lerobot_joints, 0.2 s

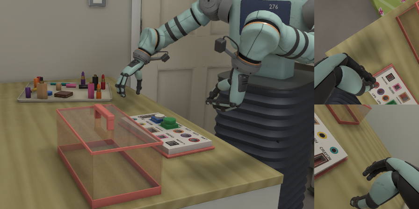R joints 28 53 -27 118 58 -101 87, 481 -276 882, -1 -2 -100, 98 -19 -1, 48, tips 13 9 105, 20 70 105, 6 69 105. L joints 71 24 -13 41 101 -125 143, 633 146 965, -9 -87 -48, -4 -48 88, 0, tips 10 -34 103, 19 -39 104, 3 -41 105. Torso joints 263. Base. Camera 1371 611 1195, -73 -63 -27, -66 75 4
{"right_j1.pos": 27.7, "right_j2.pos": 52.6, "right_j3.pos": -27.4, "right_j4.pos": 117.8, "right_j5.pos": 58.4, "right_j6.pos": -100.8, "right_j7.pos": 87.4, "right_grip.pos": 60, "right_thumb_x.pos": 13.0, "right_thumb_y.pos": 8.6, "right_thumb_z.pos": 104.6, "right_index_x.pos": 20.3, "right_index_y.pos": 69.5, "right_index_z.pos": 104.9, "right_middle_x.pos": 5.6, "right_middle_y.pos": 69.2, "right_middle_z.pos": 105.0, "left_j1.pos": 70.8, "left_j2.pos": 23.7, "left_j3.pos": -12.5, "left_j4.pos": 40.9, "left_j5.pos": 100.5, "left_j6.pos": -125.0, "left_j7.pos": 142.6, "left_grip.pos": 0, "left_thumb_x.pos": 10.4, "left_thumb_y.pos": -34.0, "left_thumb_z.pos": 103.2, "left_index_x.pos": 18.5, "left_index_y.pos": -38.6, "left_index_z.pos": 104.3, "left_middle_x.pos": 3.2, "left_middle_y.pos": -41.4, "left_middle_z.pos": 105.2, "t1.pos": 262.5, "forward.pos": 0.0, "left.pos": 0.0, "turn_left.pos": 0.0}

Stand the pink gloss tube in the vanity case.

{"right_j1.pos": 21.7, "right_j2.pos": 60.4, "right_j3.pos": -21.7, "right_j4.pos": 117.5, "right_j5.pos": 60.8, "right_j6.pos": -89.9, "right_j7.pos": 77.1, "right_grip.pos": 60, "right_thumb_x.pos": 13.1, "right_thumb_y.pos": 9.2, "right_thumb_z.pos": 104.6, "right_index_x.pos": 20.3, "right_index_y.pos": 69.8, "right_index_z.pos": 104.9, "right_middle_x.pos": 5.6, "right_middle_y.pos": 69.4, "right_middle_z.pos": 105.0, "left_j1.pos": 70.8, "left_j2.pos": 23.7, "left_j3.pos": -12.5, "left_j4.pos": 40.7, "left_j5.pos": 100.4, "left_j6.pos": -124.8, "left_j7.pos": 142.3, "left_grip.pos": 0, "left_thumb_x.pos": 11.4, "left_thumb_y.pos": -36.9, "left_thumb_z.pos": 102.8, "left_index_x.pos": 18.3, "left_index_y.pos": -40.0, "left_index_z.pos": 103.8, "left_middle_x.pos": 3.4, "left_middle_y.pos": -40.8, "left_middle_z.pos": 104.4, "t1.pos": 263.3, "forward.pos": 0.0, "left.pos": 0.1, "turn_left.pos": 0.0}
